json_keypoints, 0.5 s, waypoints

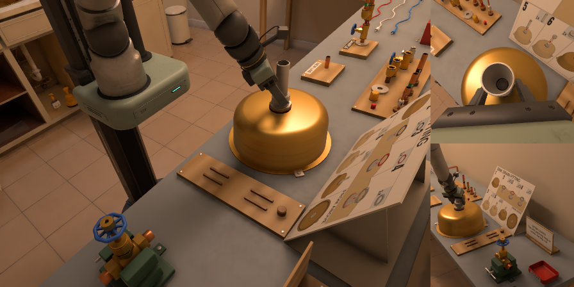R 472 189 154, 38 37 -85, 69 -72 0, 59. Camera 790 -402 584, -52 53 -67, 77 63 -10
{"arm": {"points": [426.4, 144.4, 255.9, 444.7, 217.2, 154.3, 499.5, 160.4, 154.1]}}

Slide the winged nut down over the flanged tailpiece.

{"arm": {"points": [407.7, 184.3, 254.8, 467.0, 226.6, 153.1, 474.7, 156.0, 153.0]}}
